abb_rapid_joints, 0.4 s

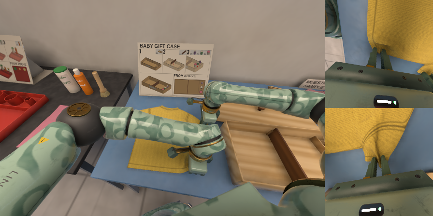R joints 69 67 -75 118 103 -100 18, 418 -312 15, -1 0 -100, 90 -44 -1, 14. L joints 91 -23 -106 89 -127 93 -30, 270 -176 15, 0 -1 -100, 89 -45 0, 13. Torso joints 263. Base. Head -18 48. Camera 173 -25 495, 64 -21 -74, -31 -95 0
T_ROB_R: MoveAbsJ [68.8,66.6,-75.1,118.2,103.1,-99.8,18.1], vmax, fine, tool0;
T_ROB_R: g_MoveTo 13.6;
T_ROB_L: MoveAbsJ [91.4,-23.1,-105.8,89.1,-126.5,92.7,-30.1], vmax, fine, tool0;
T_ROB_L: g_MoveTo 12.9;
Set_torso [262.5];
Set_base [0.0,0.0,0.0];
Set_head [-17.9,48.0];

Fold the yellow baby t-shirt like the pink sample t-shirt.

T_ROB_R: MoveAbsJ [68.7,66.7,-75.1,118.0,103.2,-99.6,17.7], vmax, fine, tool0;
T_ROB_R: g_MoveTo 31.4;
T_ROB_L: MoveAbsJ [91.5,-23.1,-106.2,91.2,-127.2,93.0,-28.0], vmax, fine, tool0;
T_ROB_L: g_MoveTo 31.2;
Set_base [0.1,0.1,0.0];
